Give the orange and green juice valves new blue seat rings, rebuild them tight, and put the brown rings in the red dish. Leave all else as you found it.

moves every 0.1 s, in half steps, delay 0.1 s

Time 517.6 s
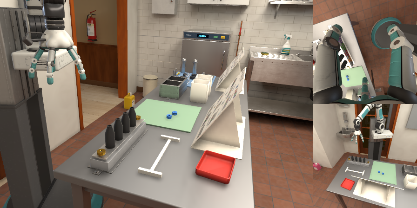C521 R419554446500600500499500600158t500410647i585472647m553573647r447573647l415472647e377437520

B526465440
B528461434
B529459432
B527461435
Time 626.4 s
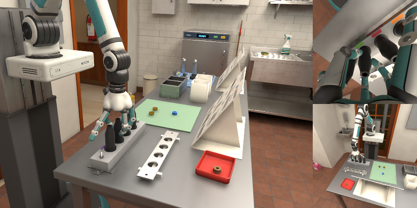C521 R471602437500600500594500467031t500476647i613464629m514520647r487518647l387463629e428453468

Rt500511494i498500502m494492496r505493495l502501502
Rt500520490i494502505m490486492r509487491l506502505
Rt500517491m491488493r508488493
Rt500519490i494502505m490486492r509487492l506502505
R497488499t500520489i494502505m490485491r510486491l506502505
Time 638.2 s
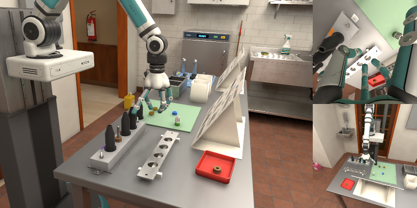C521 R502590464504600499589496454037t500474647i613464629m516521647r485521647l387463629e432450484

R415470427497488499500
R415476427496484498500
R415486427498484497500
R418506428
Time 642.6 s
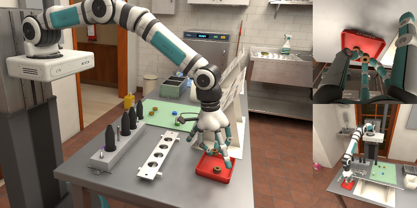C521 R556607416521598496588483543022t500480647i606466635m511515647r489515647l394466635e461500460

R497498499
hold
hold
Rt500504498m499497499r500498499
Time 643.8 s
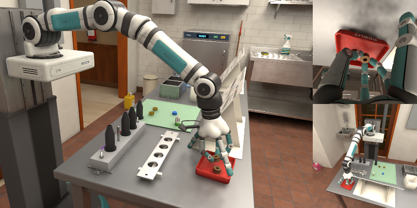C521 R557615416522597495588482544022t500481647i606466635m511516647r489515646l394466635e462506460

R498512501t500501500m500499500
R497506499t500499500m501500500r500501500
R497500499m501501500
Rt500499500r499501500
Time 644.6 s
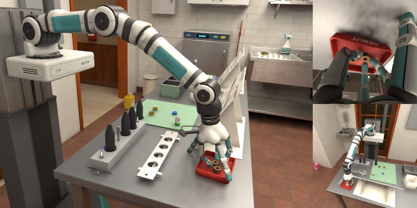C521 R557618416522597495588483544027t500478647i606466635m513518647r488517647l394466635e463510460

Rt500495500i505498495m501502499l495498495
Ri505498496l495498496
hold
Rl498500498
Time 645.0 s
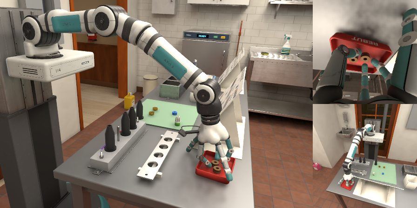C521 R557618416522597495588483544035t500473646i611464631m515520647r485520647l389464631e463510460

Rt500499501
R497488499
R497470499t500500501
R498440501t500502500
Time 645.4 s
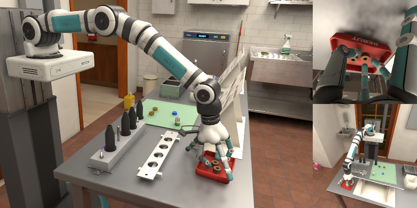C521 R557617416522597495588483544036t500472647i612463630m515521646r485520647l388464629e462507460

R497412502
R495394503i500500499
R491390505t500501500
R487392513i501500499
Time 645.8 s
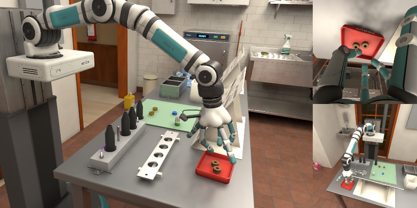C521 R557598416522597495588482544035t500474647i611464631m515521646r485520647l387464629e459493462

R483394519
R472414531501506502500t500499500i502499498r500501500
R458446543504514502500i504499496
R448484558505518504500i503499497
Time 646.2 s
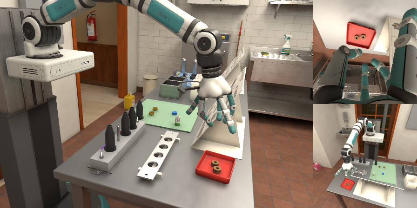C521 R553580421522597495589482543035t500475647i610464631m515521646r485520647l387464629e454480465

R443514573505520504500
R440530584505520504500i503499497
R442532587505520504500
R449534590505520504500
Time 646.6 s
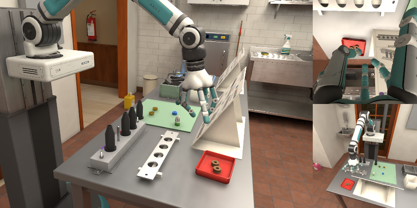C521 R540582438518598495595484527036t500474647i611464631m515521646r485521647l387464629e447465475

R454534592504520502500
R460534593504520502500
R466534596505522504500
R473536600505522504500
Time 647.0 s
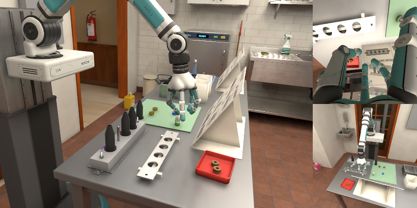C521 R532588456516599495598485513036t500474647i611464631m515521646r485521647l387464629e446462481

R479534598505520504500
R484534600505520504500
R487534600505520504500
R493534602504520502500
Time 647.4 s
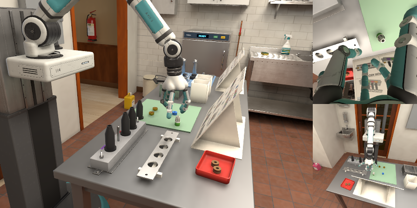C521 R527598481512599495599488495036t500474647i611464631m515521646r485521647l387464629e449463493

R499534600504520502500
R504534602505520501500
R506532601506520503500
R509530594504518502500
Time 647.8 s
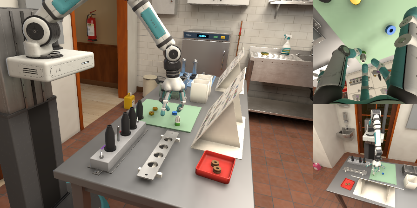C521 R527605500509599496598490481036t500474647i611464631m515521646r485521647l387464629e453466501

R512526583504516502500
R509520567504512502500
R506512543503508501500
R503504521
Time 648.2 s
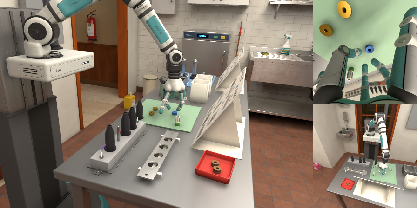C521 R529611519506600497595493469036t500474647i611464631m515521646r485521647l387464629e457473510

R500500507502502499500
hold
hold
hold
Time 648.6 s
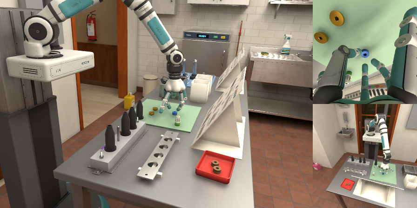C521 R530612522506600498594493467036t500474647i611464631m515521646r485521647l387464629e457474512

hold
hold
R499510498
R502522499
R502526499
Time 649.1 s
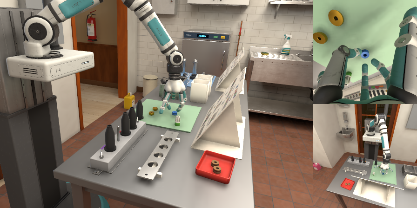C521 R530613522506600498594493467036t500474647i611464631m515521646r485521647l387464629e458475512

R499522498t500502500i501500499m499499500r501498500
R497514499t500505500m498496500r503495500
R497506499t500505500
Rt500505500i502499498m497496500r503495500
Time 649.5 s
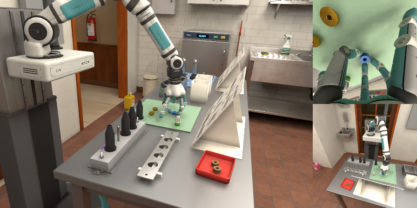C521 R531618522507600498594493467029t500478647i610464632m513518646r487518647l387464629e460479512

Rt500505500m497496500r503495500
Rt500505500m497496500r504495500
Rt500501500m497496500r501499499
R497496499t500503498i501500499m499499499r502497498l501500501
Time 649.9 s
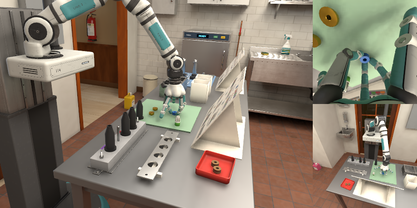C521 R531618522507600498594493467022t500481648i611464631m511515647r489515648l387464629e460479512

R496482498i499500501l502500502
R495462496
R486436485i499501501l503501503
R476418468i499501501l504501504
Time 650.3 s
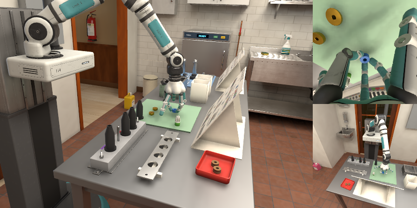C521 R530613521507600498594493467022t500481647i610464632m512516647r489515647l389464630e458476512

R463420450
R453432435t500502499i499500501l504501503
R446446425l501500500
R442456421
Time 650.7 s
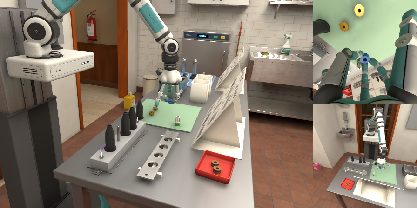C521 R521596507507600498594493467022t500481647i609465633m512516647r489515647l394465635e446459504

R440466417r502498499l501501501
R439474415
R439478415
R439480415
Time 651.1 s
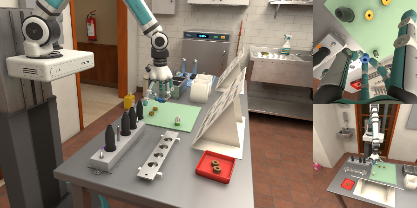C521 R508590489507600498594493467022t500481647i609465633m512516647r489515647l394466635e436451495

R438482414
R438482414
R438482414
R438482414
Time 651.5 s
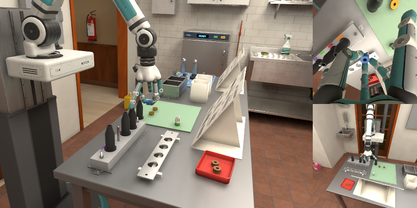C521 R495586471507600498594493467022t500481647i609465633m512516647r489515647l395466636e426446488

R436484415
R436486415
R438488414
R439492415
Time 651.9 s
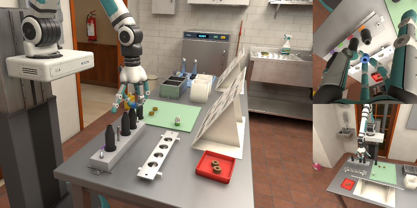C521 R482583452507600498594493467022t500481647i609465633m512516647r489515647l395466636e418443482

R443502422
R452510433
R467518457
R483520480
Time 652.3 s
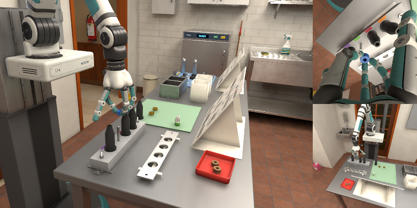C521 R472585439507600498594493467022t500481647i608465633m512516647r489515647l395466636e415443478

R493512492
hold
hold
hold
hold
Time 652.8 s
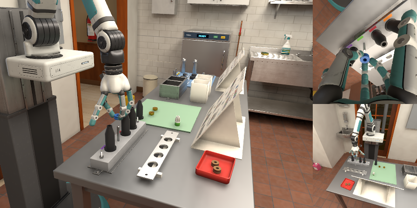C521 R471587437507600498594493467022t500481647i608465633m512516647r489515647l395466636e416444475

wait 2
R498512501
R498526501
R498532501
R498528501498500501500
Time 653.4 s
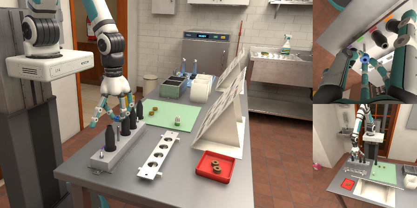C521 R471590437506600498594493467022t500481647i608465633m512516647r489515647l395466636e418445474

R498524501
R498522501
R498530501
R497538499
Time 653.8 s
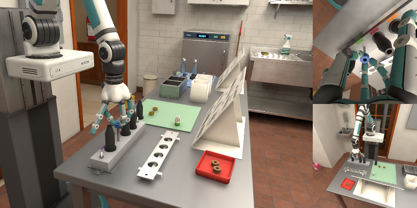C521 R471597437506600497594493467022t500481647i608465633m512516647r489515647l395466636e424449471

R497546499
R497548499
R498538501
R497526502t500502499r501498499
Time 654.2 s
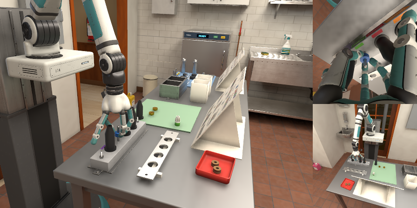C521 R471606437506600497594494467022t500481647i608465633m512516647r489515647l395466636e429453467

R498514501t500501500m500499500r500499500
R497506499t500499500m500501500r500501500
Rm501501500r500501500
Rt500499500r499501500
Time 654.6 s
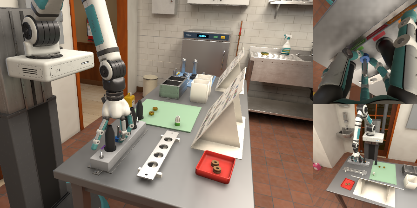C521 R471610437506600497594493467023t500480647i608465633m512516647r489515648l395466636e431456465

Rt500499500m501501500r499501500
Rt500497500m502503500r498503500
Rt500494500i502499498m503505500r496506500l496499497
Ri503499497m502504500r497505499l494498495
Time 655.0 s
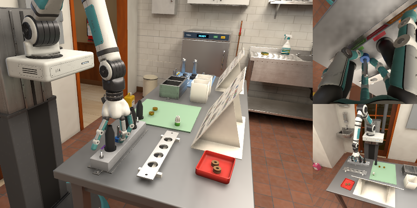C521 R471610437506600497594493467028t500478647i609465633m513518647r487517648l395466636e431456465

Ri503499497r498503499l494498495
Ri504499496
Rl498499498
hold
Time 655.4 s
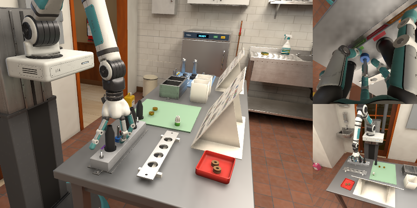C521 R471610437506600497594493467037t500474647i609465632m515521647r485521647l389464631e431456465

hold
R498496501l498499498
R498482501
R498462501
R497436499l499500499
R498416501
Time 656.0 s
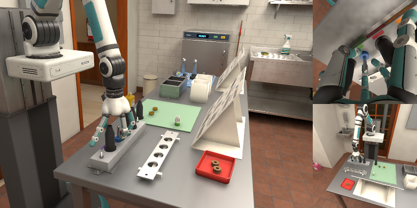C521 R471604437506600497594493467037t500474647i609465632m515521647r485521647l387463629e426451469

R507410508
R520416518
R543442537l498499498
R564468557
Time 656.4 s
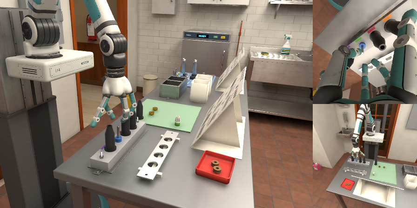C521 R473588439506600497594493467037t500474647i609465632m515521647r485521647l389464631e418444476

R575492568501506502500
R578506570504510502500l499500499
R577516568504510502500
R576522567504508502500
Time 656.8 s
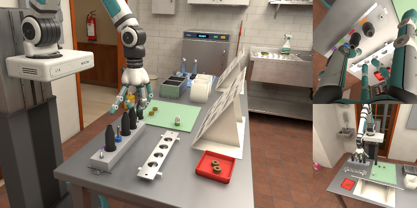C521 R491585455504600497592495462037t500474647i609465632m515521647r485521647l387463629e427447483

R575524568503508501500
R575526568503508501500
R574528566503508501500l498499498
R574530566503508501500
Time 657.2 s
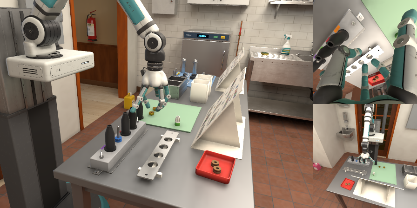C521 R506590468502600498590497457037t500474647i609465632m515521647r485521647l389464631e437453486

R574530566503508501500
R571530565503508501500l500500499
R565530559
R554530549
